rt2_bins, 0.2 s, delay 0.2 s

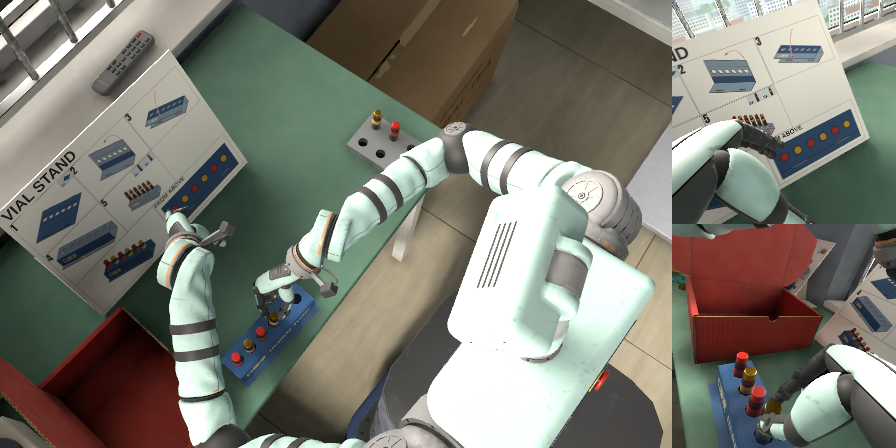R 417 134 93, -27 41 -87, 79 61 4, 6, tips 13 24 104, 13 46 106, 5 37 53. L 603 101 151, -5 -47 -88, -100 1 5, 81, tips 13 11 103, 18 -89 104, 3 -89 105. Base. Camera 121 333 1367, 23 -30 -93, -77 -63 1

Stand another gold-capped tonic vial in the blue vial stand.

0 128 128 124 128 128 128 255 128 128 128 128 128 128 128 128 128 128 128 128 128 128 128 0 128 128 128 128 128 128 128 128 128 128 128 128
